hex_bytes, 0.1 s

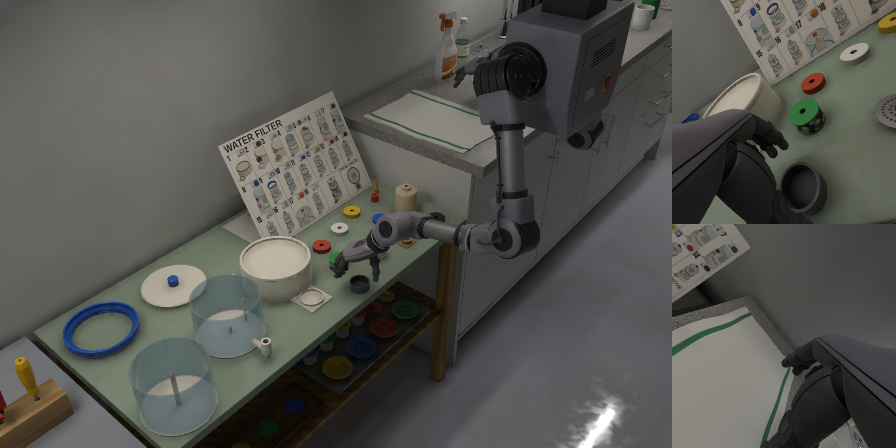R 425 930 2098, 2 95 32, -78 -18 60, 96, tips 15 -12 123, 26 105 124, 5 106 125, -16 106 122, -40 102 103. L 34 1192 1477, 0 100 0, 90 0 -45, 79, tips 15 0 124, 25 -94 125, 5 -94 125, -15 -95 122, -38 -94 107. Base. Camera 1245, -2 57 82, 100 3 0

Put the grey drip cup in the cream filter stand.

8008008008008008000008008008008008008008008008008008008008008008008077F78668008008003F58007CD80080082680080082680080082680080D82680D800800800
